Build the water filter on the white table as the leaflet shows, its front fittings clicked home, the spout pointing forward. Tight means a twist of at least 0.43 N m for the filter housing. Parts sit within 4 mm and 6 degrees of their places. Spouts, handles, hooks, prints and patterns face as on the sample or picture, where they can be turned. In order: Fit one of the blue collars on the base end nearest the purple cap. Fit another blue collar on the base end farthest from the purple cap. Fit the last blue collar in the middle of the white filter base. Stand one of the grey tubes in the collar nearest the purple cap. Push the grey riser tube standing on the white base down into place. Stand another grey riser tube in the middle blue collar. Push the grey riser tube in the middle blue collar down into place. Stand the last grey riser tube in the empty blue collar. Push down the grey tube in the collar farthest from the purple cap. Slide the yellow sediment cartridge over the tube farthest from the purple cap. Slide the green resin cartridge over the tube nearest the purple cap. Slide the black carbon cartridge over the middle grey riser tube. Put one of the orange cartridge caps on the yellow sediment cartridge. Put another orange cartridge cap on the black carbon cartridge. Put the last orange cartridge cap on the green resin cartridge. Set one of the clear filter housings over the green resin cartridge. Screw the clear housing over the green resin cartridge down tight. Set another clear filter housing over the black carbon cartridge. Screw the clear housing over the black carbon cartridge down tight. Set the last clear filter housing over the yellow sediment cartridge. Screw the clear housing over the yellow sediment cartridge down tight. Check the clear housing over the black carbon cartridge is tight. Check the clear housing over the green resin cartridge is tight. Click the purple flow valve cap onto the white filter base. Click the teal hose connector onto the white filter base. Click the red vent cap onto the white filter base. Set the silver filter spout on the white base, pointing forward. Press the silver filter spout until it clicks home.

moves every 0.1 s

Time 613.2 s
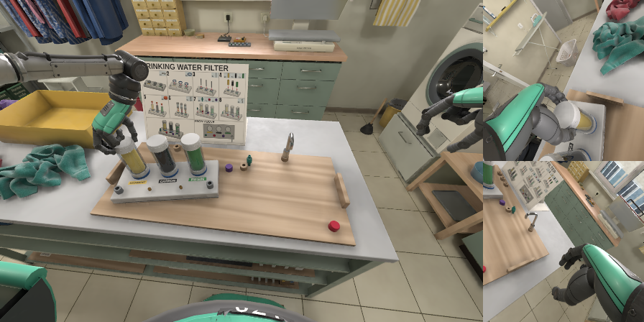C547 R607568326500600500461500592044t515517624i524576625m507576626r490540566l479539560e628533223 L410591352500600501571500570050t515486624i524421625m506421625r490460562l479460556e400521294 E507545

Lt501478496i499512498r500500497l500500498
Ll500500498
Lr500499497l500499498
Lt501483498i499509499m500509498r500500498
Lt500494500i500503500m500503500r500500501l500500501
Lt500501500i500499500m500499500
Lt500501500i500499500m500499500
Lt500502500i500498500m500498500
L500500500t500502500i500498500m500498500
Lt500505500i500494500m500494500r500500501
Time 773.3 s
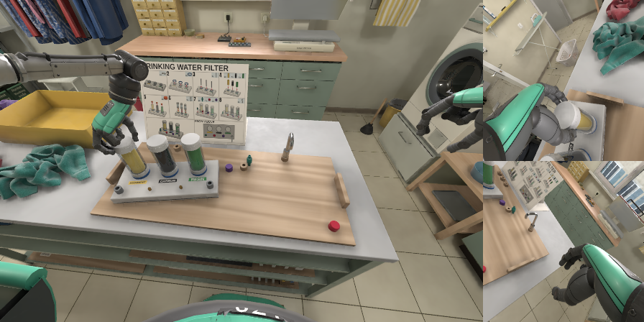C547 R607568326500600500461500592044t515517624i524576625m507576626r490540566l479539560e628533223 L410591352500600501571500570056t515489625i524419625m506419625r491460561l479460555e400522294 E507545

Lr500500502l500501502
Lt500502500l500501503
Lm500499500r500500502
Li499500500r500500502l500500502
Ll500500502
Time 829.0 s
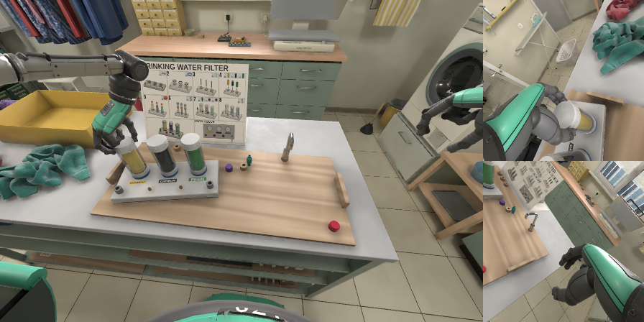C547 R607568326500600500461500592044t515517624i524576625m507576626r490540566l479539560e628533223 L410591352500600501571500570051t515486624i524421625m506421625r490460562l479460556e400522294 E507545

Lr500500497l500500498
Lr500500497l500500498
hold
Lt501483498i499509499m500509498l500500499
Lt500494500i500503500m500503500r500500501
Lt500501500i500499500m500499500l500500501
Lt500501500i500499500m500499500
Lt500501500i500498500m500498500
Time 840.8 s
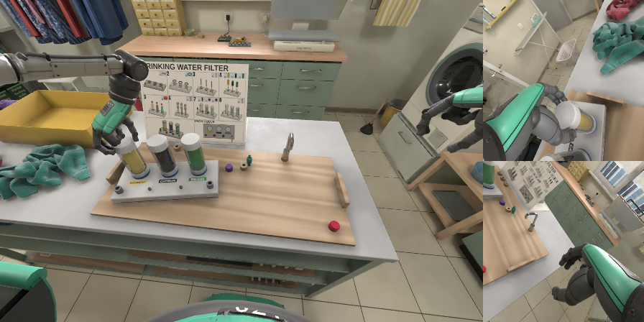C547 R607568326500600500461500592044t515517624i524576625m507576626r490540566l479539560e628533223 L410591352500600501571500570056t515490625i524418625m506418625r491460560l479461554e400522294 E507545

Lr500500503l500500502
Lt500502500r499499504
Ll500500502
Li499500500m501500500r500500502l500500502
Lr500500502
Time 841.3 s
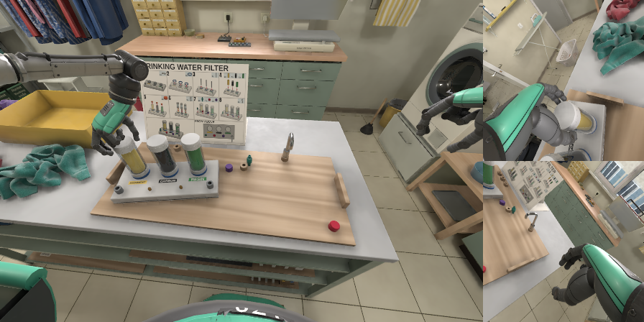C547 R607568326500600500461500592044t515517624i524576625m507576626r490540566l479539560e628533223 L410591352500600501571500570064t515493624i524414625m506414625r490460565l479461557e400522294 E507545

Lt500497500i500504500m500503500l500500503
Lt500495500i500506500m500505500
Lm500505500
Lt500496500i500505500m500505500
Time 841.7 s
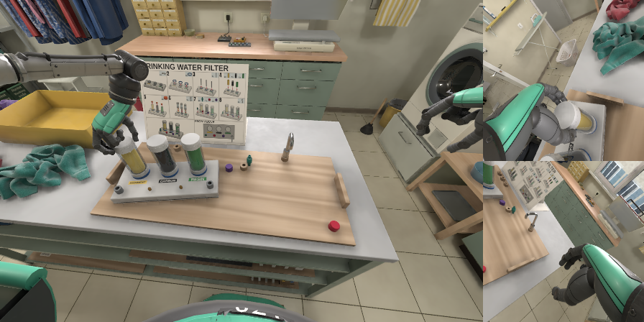C547 R607568326500600500461500592044t515517624i524576625m507576626r490540566l479539560e628533223 L410591352500600501571500570055t515489625i524419625m506419625r490460566l479461560e400522294 E507545

Lt500496500i500505500m500505500
Lt500501500i500501500m500505500
Lt500493499i500503500m500503499r500500499l500500499
Lt501484498i499507499m500506498r500500497l501500497
Lt501477497i499510499m500509498
Li499510499m500509498r500500497
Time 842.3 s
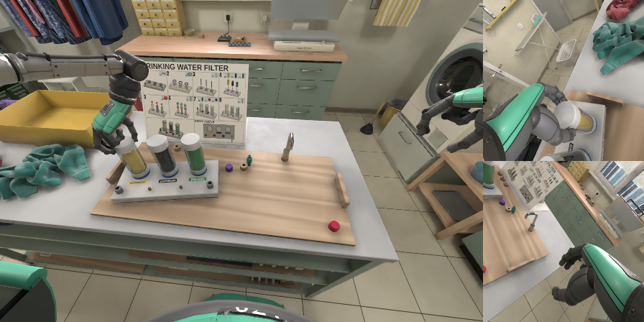C547 R607568326500600500461500592044t515517624i524576625m507576626r490540566l479539560e628533223 L410591352500600501571500570051t515487624i524421625m506421625r490460563l479461557e400522294 E507545

Lt502477496i499512498m500512497r500500497l501500497
hold
Lr500500497
Lt501483498i499509499m500509498l500500499
Lt500494500i500503500m500503500r500500501l500500501
Lt500501500i500499500m500499500
Lt500501500i500498500m500498500
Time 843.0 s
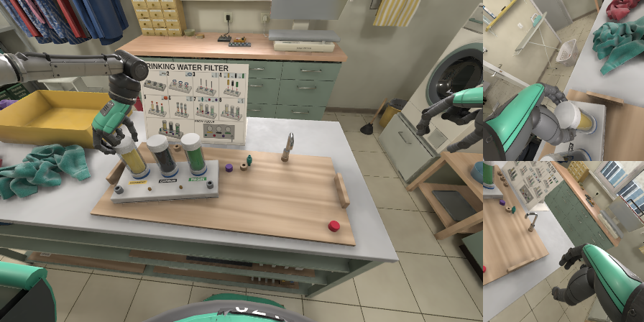C547 R607568326500600500461500592044t515517624i524576625m507576626r490540566l479539560e628533223 L410591352500600501571499570053t515488625i524420625m506420625r490460561l479461555e400522294 E507545

Lt500501500i500498500m500498500
Lt500502500i500498500m500498500
Lt500505500i500495500m500495500r500500501
Lt500504500r500500502l500500502
Li499496500
Lr500500502
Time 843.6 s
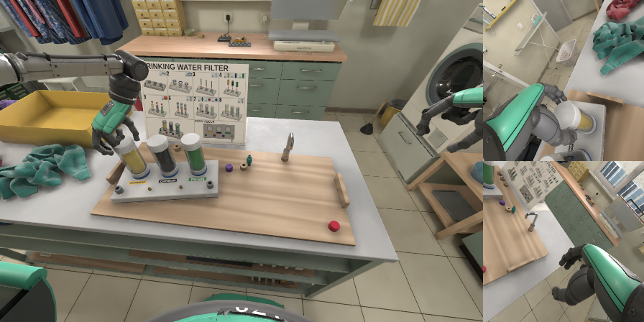C547 R607568326500600500461500592044t515517624i524576625m507576626r490540566l479539560e628533223 L410591352500600501571500570064t515493625i524414625m506414625r490460563l479461557e400522294 E507545

Lr500500502l500500502
hold
Lt500497500i500503500m500503500r500500502l500500502
Lt500495500i500505500m500505500
Li500505500m500505500
Lt500496500i500505500m500505500
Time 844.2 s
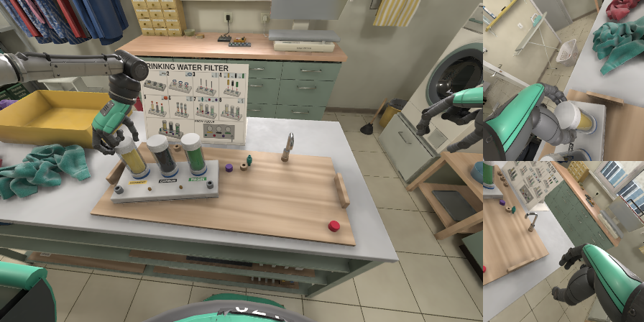C547 R607568326500600500461500592044t515517624i524576625m507576626r490540566l479539560e628533223 L410591352500600501571500570056t515489625i523418625m506418625r491460566l479461560e400522294 E507545

Lt500496500i500505500m500505500
Lt500501500i500505500m500502500
Lt500496500i500502500
Lt501487499i500505500m500505499r500500498l500500498
Lt501478497i499508499m500509498r500500497l501500497
Lt501478497i499510499m500510498
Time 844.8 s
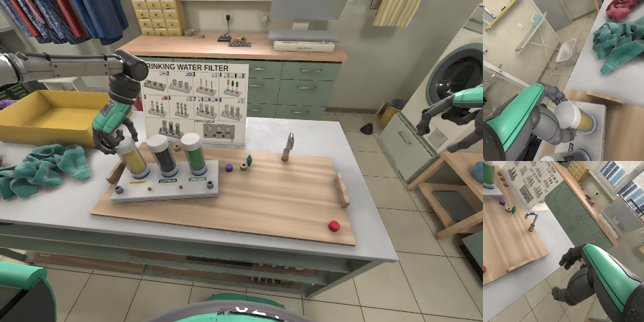C547 R607568326500600500461500592044t515517624i524576625m507576626r490540566l479539560e628533223 L410591352500600501571500570051t515487625i524421626m506421625r491460564l479461558e400522294 E507545

Lt501477496i499512498m500512497r500500497l501499497
Li499513498m500513497r500500497
Ll500500498
Lr500500497l500500498
hold
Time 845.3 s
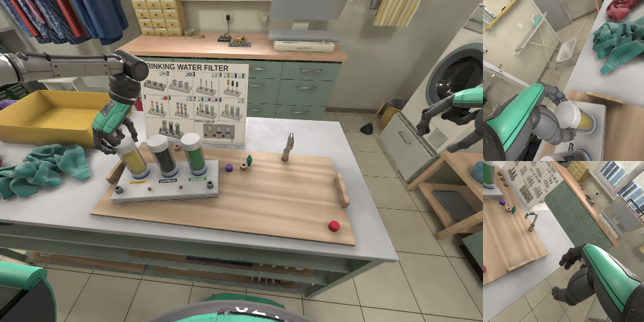C547 R607568326500600500461500592044t515517624i524576625m507576626r490540566l479539560e628533223 L410591352500600501571500570050t515487625i524422625m506421625r491460560l479460554e400522294 E507545

Lt501483498i499509499m500509498
Lt500494500i500503500m500503500r500500501
Lt500501500i500499500m500499500l500500501
Lt500501500i500499500m500499500
Lt500501500i500498500m500498500
Lt500502500i500498500m500498500
Lt500505500i500494500m500494500r500500501l500500501
Lr500500502l500501502
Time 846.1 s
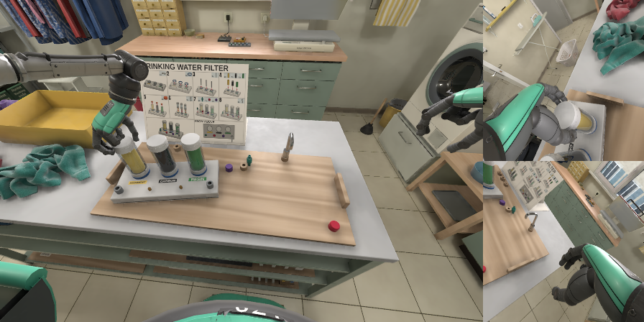C547 R607568326500600500461500592044t515517624i524576625m507576626r490540566l479539560e628533223 L410591352500600501571500570061t515492625i524416626m506416626r491460561l479460555e400522294 E507545

Lt500502500l500501504
Lr500500502
Li499500500r499500502
Ll500500502
Lt500498500i500503500m500503500r499499503
Lt500496500i500505500m500505500
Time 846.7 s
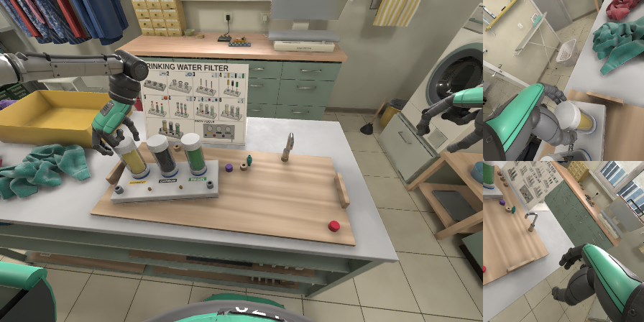C547 R607568326500600500461500592044t515517624i524576625m507576626r490540566l479539560e628533223 L410591352500600501571500570063t515492625i524414625m506414626r490460564l478461560e400522294 E507545

Lm500505500
Lt500497500i500505500m500505500
Lt500497500i500505500m500505500
Lt500497500i500505500m500505500
Lt500500499i500501500m500501500
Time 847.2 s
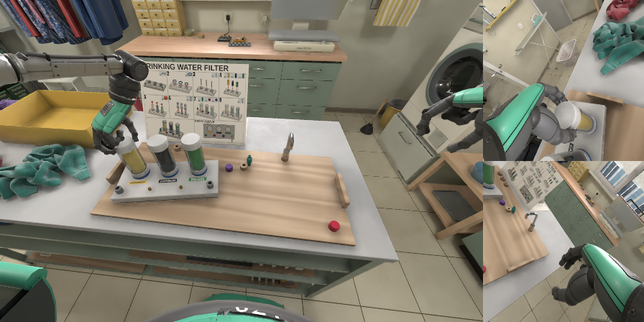C547 R607568326500600500461500592044t515517624i524576625m507576626r490540566l479539560e628533223 L410591352500600501571500570054t515489624i524421626m506421626r490459566l478461560e400522294 E507545

Lt500491499i499504499m500504498r500500499l501500499
Lt501483498i499507499m500508498r500500497l501500497
Lt501478497i499510498m500510497
Li499510499r500500497
Lt501478496i499512498m500512497r500500497l501499497
hold
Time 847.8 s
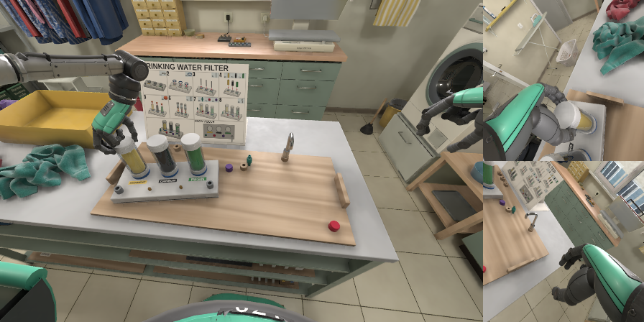C547 R607568326500600500461500592044t515517624i524576625m507576626r490540566l479539560e628533223 L410591352500600501571500570051t515487624i524421625m506421625r490460562l479461557e400522294 E507545

Lr500500497
Lt501478497r500499497l500500498
Lt501483498i499509499m500509498r500500498
Lt500494500i500503500m500503500r500500501l501500500
Lt500501500i500499500m500499500l500500501
Lt500501500i500499500m500499500
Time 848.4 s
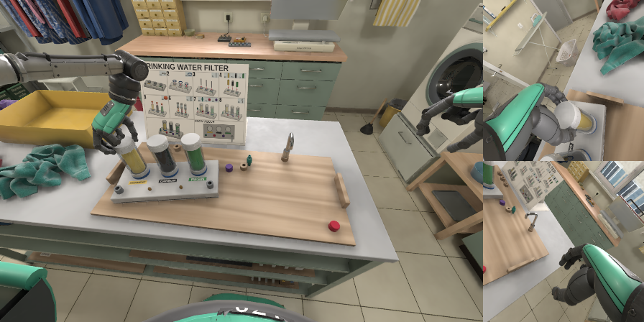C547 R607568326500600500461500592044t515517624i524576625m507576626r490540566l479539560e628533223 L410591352500600501571499570054t515489624i524420625m506420625r490459561l479460555e400522294 E507545

Lt500501500i500498500m500498500l500500501
Lt500502500i500498500m500498500
Lt500505500i500494500m500494500r500500501l501500501
Lt500504500r500500502l500500502
Lt500502500r500500504l501501502
Lm500499500r500500504l500501502
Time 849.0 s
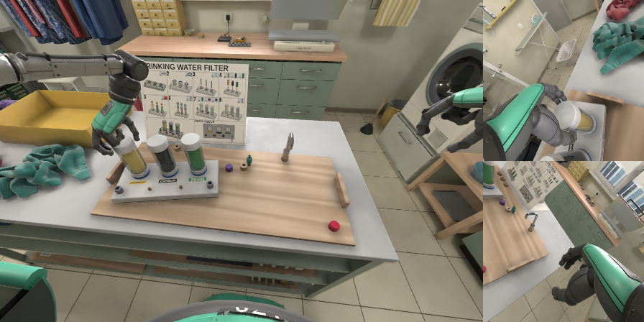C547 R607568326500600500461500592044t515517624i524576625m507576626r490540566l479539560e628533223 L410591352500600501571500570064t515493624i524414625m506414625r490460563l479461557e400522294 E507545

Lr500500502l500500502
Lr500500502l500500502
Lt500497500i499503500m500503500
Lt500495500i499506500m500505500
Lt500495500m500505500
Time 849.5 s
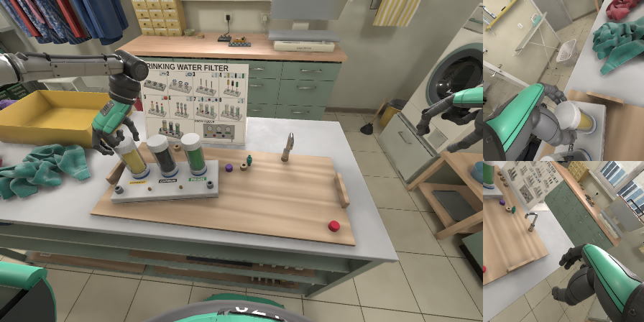C547 R607568326500600500461500592044t515517624i524576625m507576626r490540566l479539560e628533223 L410591352500600501571500570059t515491624i524416625m506416625r490460566l479461559e400522294 E507545

Lt500495500i500505500m500505500
Lt500496500i500505500m500505500
Lt500501500i501500500m500505500
Lt500496500i500502500m500502500
Lt501486499i499505500m500505499r500500497l500499498
Lt501477497i499510499m500508498l501500497
